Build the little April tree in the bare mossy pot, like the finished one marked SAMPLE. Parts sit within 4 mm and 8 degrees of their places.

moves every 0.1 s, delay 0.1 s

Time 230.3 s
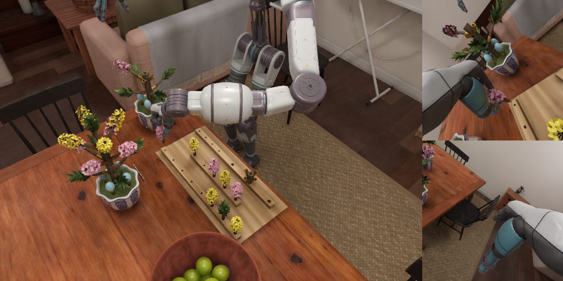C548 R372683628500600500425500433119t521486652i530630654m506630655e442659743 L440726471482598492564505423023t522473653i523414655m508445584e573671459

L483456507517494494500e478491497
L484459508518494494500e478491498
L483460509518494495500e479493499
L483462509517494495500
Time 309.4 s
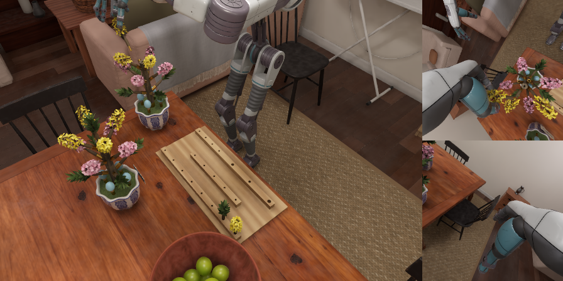C548 R371683628500600500425500433119t521486652i530630654m506630655e442659743 L405643530489580441538448423021t521471653i522415654m509446584e501609474

L506531525500507497500
L510528512500505498500
L510520504501504499500
L507513501
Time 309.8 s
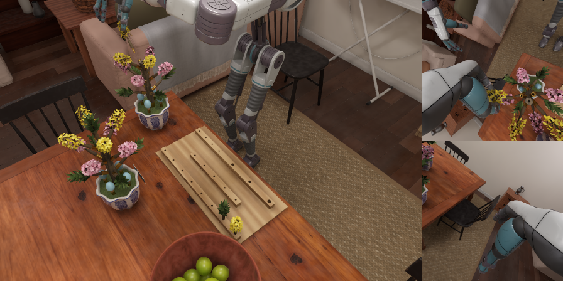C548 R371683628500600500425500433119t521486652i530630654m506630655e442659743 L407656540486580442528447420021t521471653i522415655m509446584e498616475

hold
L500502500500500499500
hold
hold
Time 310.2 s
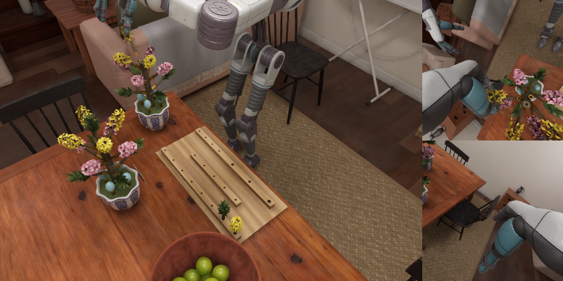C548 R372683628500600500425499433119t521486652i530630654m506630655e442659743 L408658540486580442526447419021t521471653i522415655m509446584e499616475

L501503498
L502505496
L503506496
L502505497t501496500m500499499
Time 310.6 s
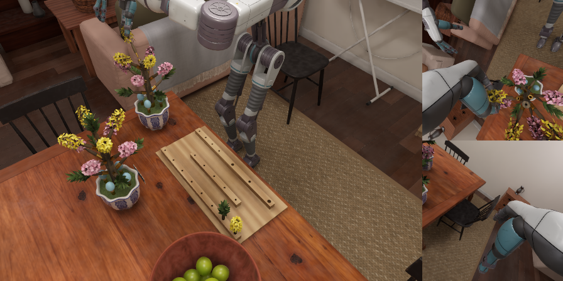C548 R371683628500600500425500433119t521486652i530630654m506630655e442659743 L409659539486581442526447419021t521471653i522415655m509446584e500618474

L502504498
L502504498
L503506497i500505499
L504508496
